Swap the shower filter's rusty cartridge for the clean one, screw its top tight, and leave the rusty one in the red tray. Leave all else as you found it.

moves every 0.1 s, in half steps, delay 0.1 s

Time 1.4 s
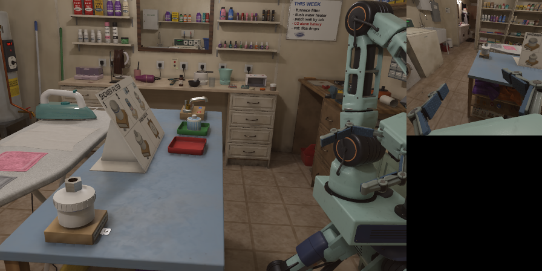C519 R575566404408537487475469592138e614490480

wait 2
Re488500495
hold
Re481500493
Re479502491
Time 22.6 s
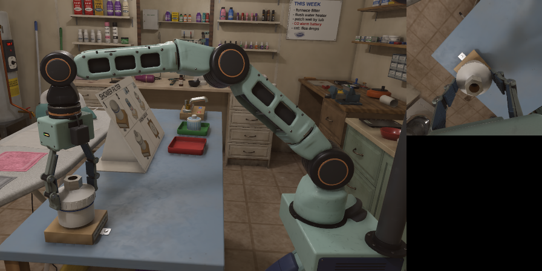C519 R430591411500600500534500594088e514521437

R498496500500394500500
R498496500500420500500
R498496500500462502500
hold
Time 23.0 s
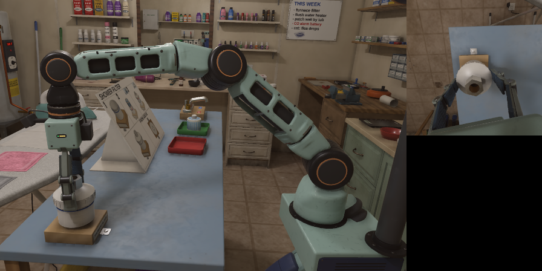C519 R430591411500600500478500598088e513522439

hold
R498496500500502500515
hold
hold
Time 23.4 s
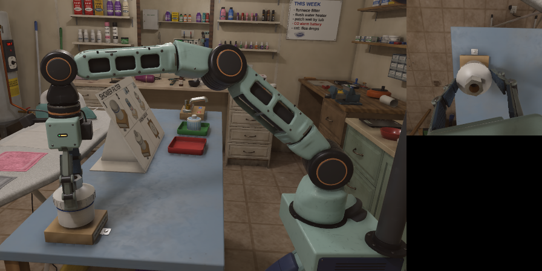C519 R429591411500600500478500598099e513522439

hold
R502502500500508500500
R502502500500544500500
R500500498500584500500
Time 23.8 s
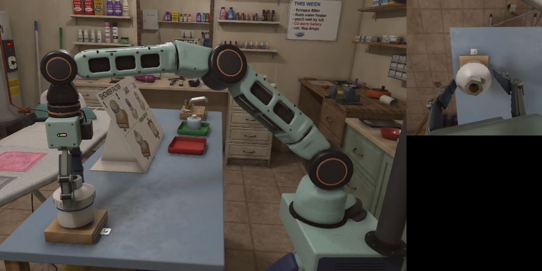C519 R430591411500600500492500600103e513522438

R500500498500600502500
R500500500500604502500
R500500502500604500500
R500500500500604500500
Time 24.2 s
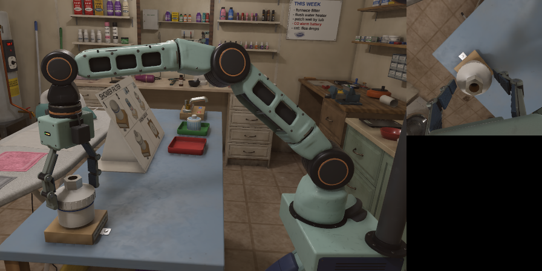C519 R430591411500600500565500576103e514520435

R500500500500606500500
R500500500500604500500
R500500500500604500500
R500500500500604500500
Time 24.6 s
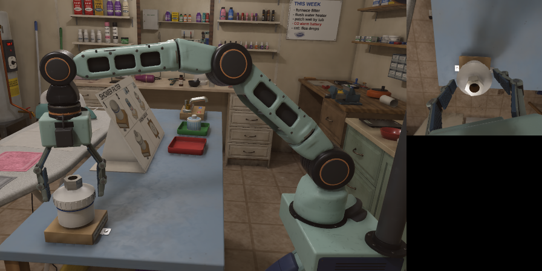C519 R430591411500600500600500506103e515519431

R500500498500604500500
R500500500500604500500
R500500500500604500500
R500500500500604500500
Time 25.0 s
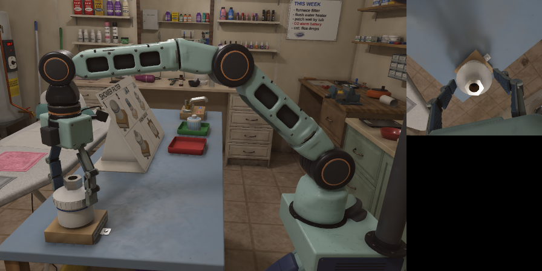C519 R430591411500600500573500432103e516519428

R500502500500602500500
R500500500500604500500
R500500500500604500500
R500500500502606500500
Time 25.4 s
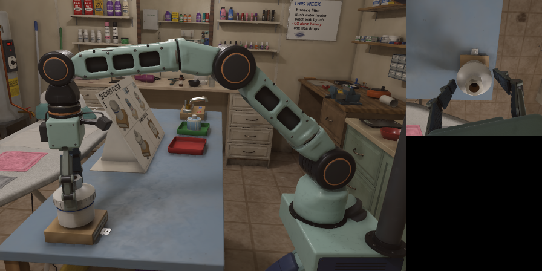C519 R429591411500600500503500400103e516519425

R500502500502604500500
R500500500500602502500
R500500500500604502500
R502500500500604500500
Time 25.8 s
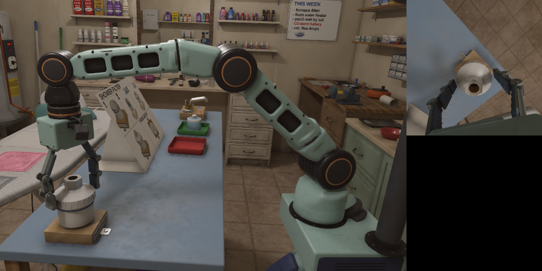C519 R430591411500600500431500428103e517519421

R500502500500606500500
R500500500500606502500
R500500498500604502500
R500500500500604500500
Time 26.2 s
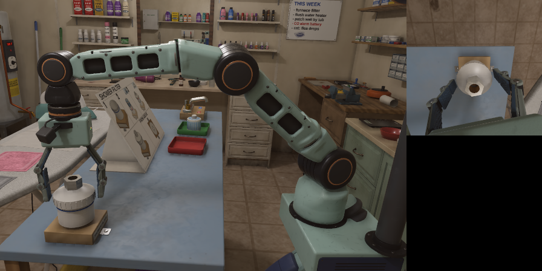C519 R430591411500600500400500500103e517520417

R500500500500604500500
R500500500500604500500
R502500500500604500500
R500502500500604500500
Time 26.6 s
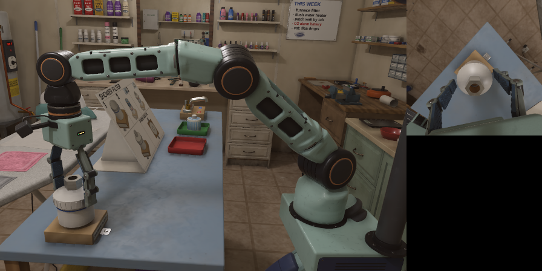C519 R430591411500600500430500572103e517521414

R500500500500604502500
R500500500502596502500
R500500500500558500500
R500500500500520500500
